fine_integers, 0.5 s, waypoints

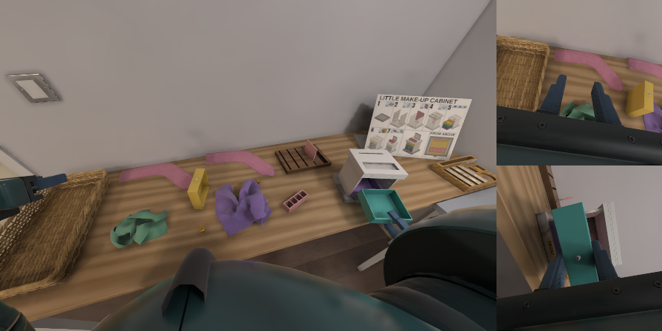R 256 -546 77, 100 0 9, -9 5 99, 36. L 465 355 301, 83 -8 -55, -10 -100 0, 38. Base. Head -15 44. Camera 109 -21 587, 69 -19 -69, -26 -97 0
25583,-54625,7666,11110,11600,12112,3553,46503,35507,30110,27238,-1298,14610,3772,0,0,0,-2609,7679

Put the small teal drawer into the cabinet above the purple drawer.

26084,-54229,7446,11501,11092,11718,73,46495,35514,30108,27235,-1297,14610,3772,17,27,0,-2589,7676
